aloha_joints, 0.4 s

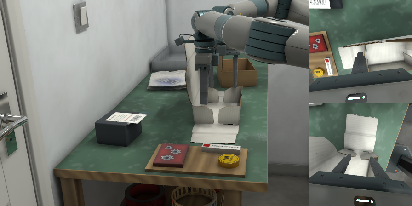R joints 107 37 -101 94 -76 89 -34, 636 -209 82, -1 0 -100, -100 1 1, 75. L joints 106 14 -97 77 -77 89 -118, 678 32 100, 4 0 -100, 1 -100 0, 0. Torso joints 524. Base. Camera 499 1317 543, 25 -91 -32, -97 -24 -7
[1.845, 0.253, -1.701, 1.347, -1.336, 1.548, -2.053, 0.00, 1.874, 0.638, -1.763, 1.633, -1.325, 1.548, -0.593, 0.59, 0.524, 0.000, 0.000, 0.000]

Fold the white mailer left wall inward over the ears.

[1.840, 0.463, -1.699, 1.530, -1.329, 1.574, -2.074, 0.00, 1.853, 0.639, -1.773, 1.634, -1.336, 1.533, -0.597, 0.60, 0.523, 0.000, 0.000, 0.000]
